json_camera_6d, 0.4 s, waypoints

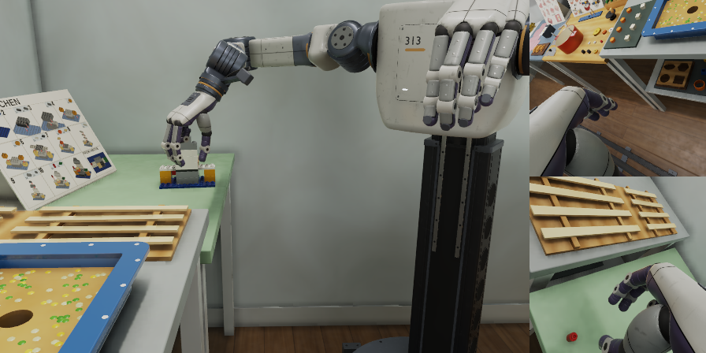R -157 -40 1006, 1 96 27, -81 16 -56, 37, tips 15 21 124, 24 73 126, 6 73 125, -10 40 66, -21 39 60. L 205 -73 505, 1 96 27, 64 -21 74, 96, tips 15 12 123, 21 -106 124, 4 -106 125, -13 -107 122, -28 -104 102. Base. Camera 1150, -1 -96 -26
{"right": {"position": [-0.157, -0.040, 1.006], "rotation": [0.581, 0.213, -0.785, -0.814, 0.160, -0.559], "gripper": 0.037, "thumb": [0.015, 0.021, 0.124], "index": [0.024, 0.073, 0.126], "middle": [0.006, 0.073, 0.125], "ring": [-0.010, 0.040, 0.066], "little": [-0.021, 0.039, 0.060]}, "left": {"position": [0.205, -0.073, 0.505], "rotation": [-0.772, -0.162, 0.615, 0.636, -0.211, 0.742], "gripper": 0.096, "thumb": [0.015, 0.012, 0.123], "index": [0.021, -0.106, 0.124], "middle": [0.004, -0.106, 0.125], "ring": [-0.013, -0.107, 0.122], "little": [-0.028, -0.104, 0.102]}, "base": [0.000, 0.000, 0.000]}

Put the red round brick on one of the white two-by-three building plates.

{"right": {"position": [-0.155, 0.074, 1.038], "rotation": [0.581, 0.212, -0.786, -0.814, 0.157, -0.559], "gripper": 0.037, "thumb": [0.015, 0.021, 0.124], "index": [0.024, 0.073, 0.126], "middle": [0.006, 0.073, 0.125], "ring": [-0.010, 0.040, 0.066], "little": [-0.021, 0.039, 0.060]}, "left": {"position": [0.205, -0.073, 0.505], "rotation": [-0.772, -0.162, 0.615, 0.636, -0.211, 0.742], "gripper": 0.096, "thumb": [0.015, 0.012, 0.123], "index": [0.021, -0.106, 0.124], "middle": [0.004, -0.106, 0.125], "ring": [-0.013, -0.107, 0.122], "little": [-0.028, -0.104, 0.102]}, "base": [0.000, 0.000, 0.000]}
